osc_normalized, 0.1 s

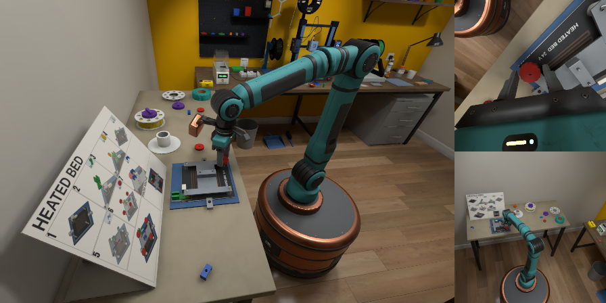R 499 284 47, 0 0 -100, 24 97 0, 50. Camera 424 906 563, 8 -79 -61, -99 -14 6

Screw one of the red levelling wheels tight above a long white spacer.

[0.000, 0.000, 0.000, 0.000, 0.000, 0.000, 0.05]
